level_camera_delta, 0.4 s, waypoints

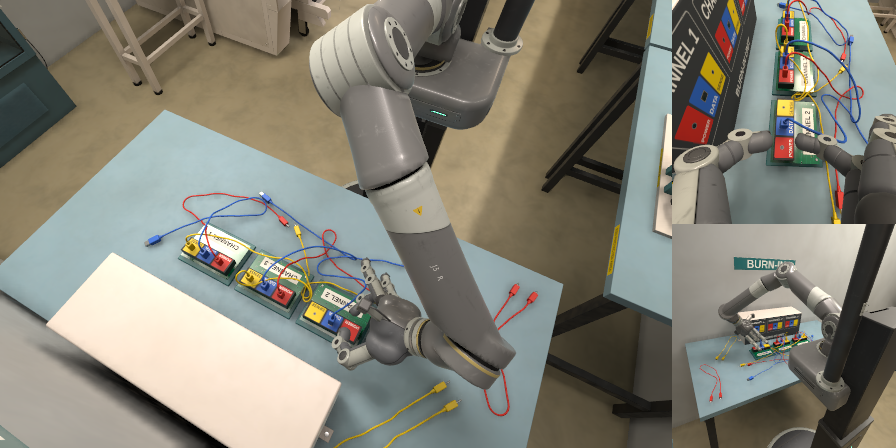R 32 720 179, -59 74 32, 47 -1 88, 26, tips 0 -26 158, 30 119 162, 0 24 160, -30 123 159. Base. Camera 839, 1 87 49, 100 -1 0

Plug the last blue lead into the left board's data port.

R467564518499500500499t500500500i500506494m500500500r500502498 B500500500
